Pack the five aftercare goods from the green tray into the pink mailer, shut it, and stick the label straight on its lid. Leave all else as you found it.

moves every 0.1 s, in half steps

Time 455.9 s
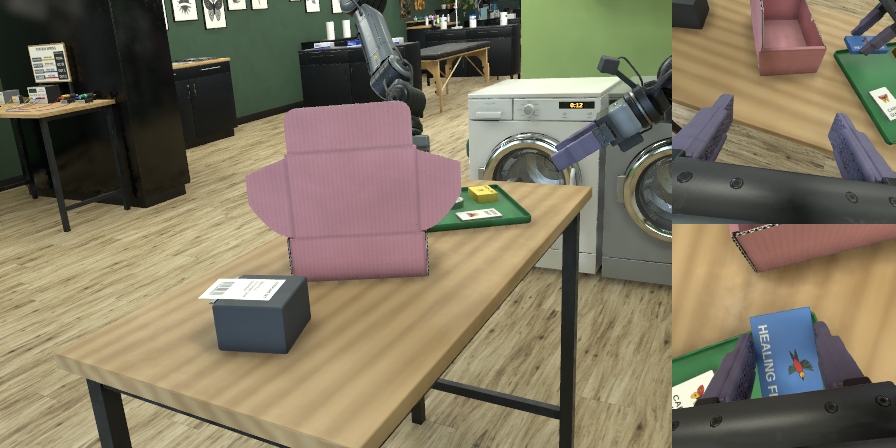C517 R529593591492588452401500516057e517491687 L587562522421554528536504593094e706485516

R448452453508550500500e506520480
R440458446510558498500e515538468
R435462443510562500500
R430476436504566501500
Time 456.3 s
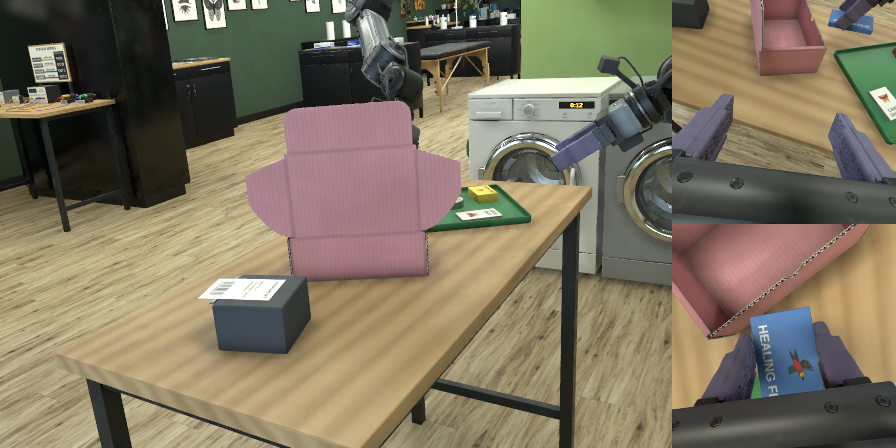C517 R515584578474590466418498558057e519498681 L586562522421554528536504593094e706485516

R426492431499568504500
R426502431497568505500
R427502433497570505500
R425502433497570505500
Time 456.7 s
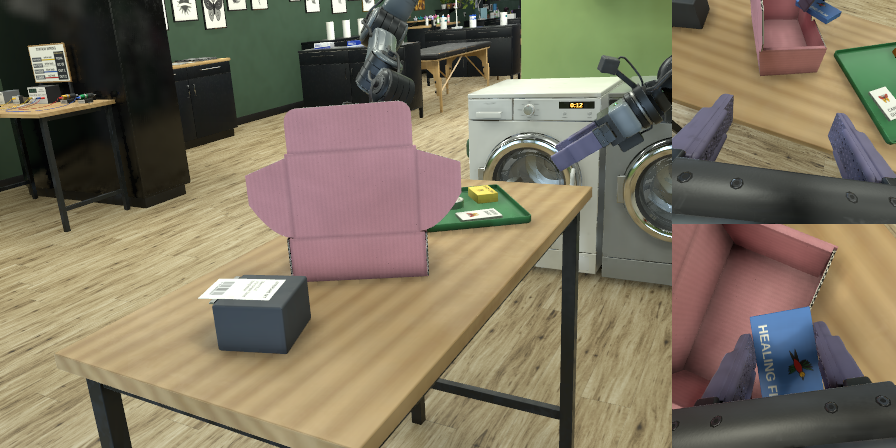C517 R499584564457589482459498591057e527510663 L587562522421554528536504593094e706485516

R427502433497568507500
R429500432497568507500
R436500437497564505500
R460500462497540505500
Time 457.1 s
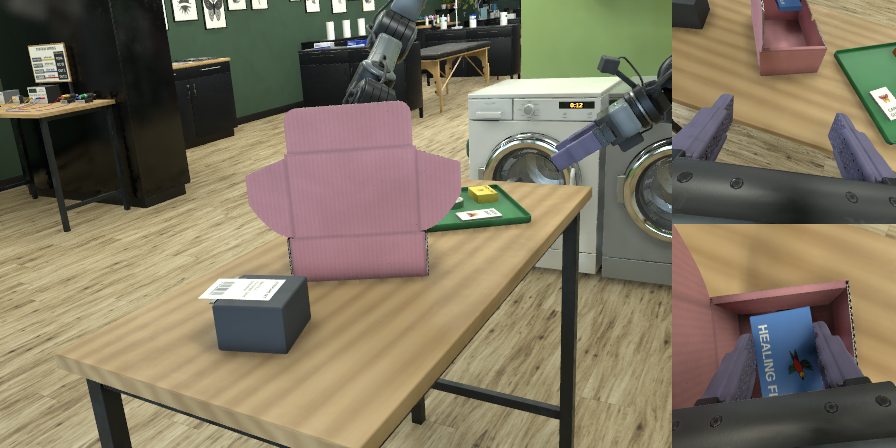C517 R485584550451587503506500600057e529512636 L586562521421554528536505593094e706485516

R487500489
hold
hold
R500530498
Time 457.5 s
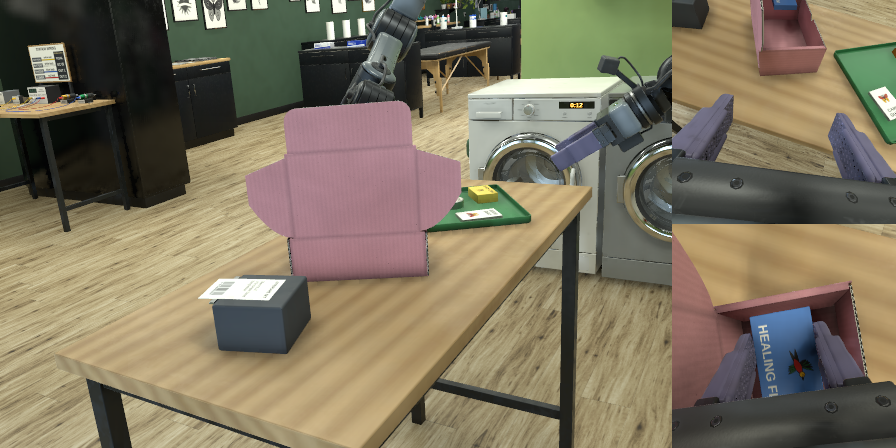C517 R484585550450586504508501600057e529512633 L587562522421554528536504593094e706485516

R500560500
R502572501
R502570500
R502570500
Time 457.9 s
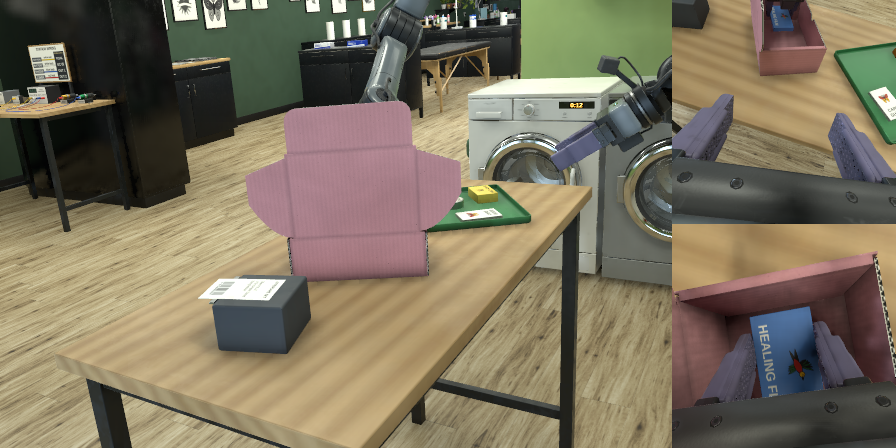C517 R484601550450586504508500600057e531511626 L586562522421554528536504593094e706485516

R500564500500500500513
R500546500
R500522500
R500508500
